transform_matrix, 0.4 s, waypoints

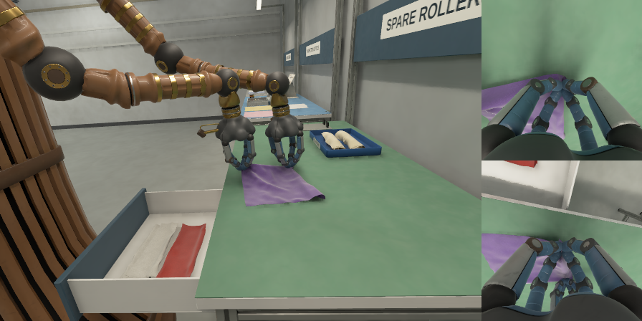R 586 199 872, 9 11 -99, 53 84 14, 2, tips 0 -10 176, 10 0 176, 1 12 176, -12 -2 177. L 758 255 852, 14 0 -99, 50 86 7, 5, tips 0 13 179, 10 0 178, -1 -12 178, -10 1 177. Base. Camera 660 -610 1186, -9 93 -34, 100 7 -7
right matrix: -0.845 0.528 0.086 0.586 0.535 0.838 0.106 0.199 -0.016 0.136 -0.991 0.872; gripper: 0.002; thumb: 0.000 -0.010 0.176; index: 0.010 0.000 0.176; middle: 0.001 0.012 0.176; ring: -0.012 -0.002 0.177
left matrix: -0.853 0.505 0.135 0.758 0.510 0.860 0.003 0.255 -0.115 0.072 -0.991 0.852; gripper: 0.005; thumb: 0.000 0.013 0.179; index: 0.010 0.000 0.178; middle: -0.001 -0.012 0.178; ring: -0.010 0.001 0.177
base: 0.000 0.000 0.000

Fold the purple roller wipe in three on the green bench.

right matrix: -0.834 0.550 0.039 0.586 0.551 0.832 0.064 0.197 0.003 0.075 -0.997 0.875; gripper: 0.000; thumb: 0.000 -0.003 0.172; index: -0.003 0.000 0.168; middle: 0.000 -0.003 0.167; ring: 0.003 0.000 0.168
left matrix: -0.859 0.508 0.057 0.759 0.509 0.861 0.002 0.256 -0.048 0.030 -0.998 0.848; gripper: 0.000; thumb: 0.000 0.007 0.175; index: 0.004 0.000 0.175; middle: 0.000 -0.005 0.175; ring: -0.005 0.000 0.175
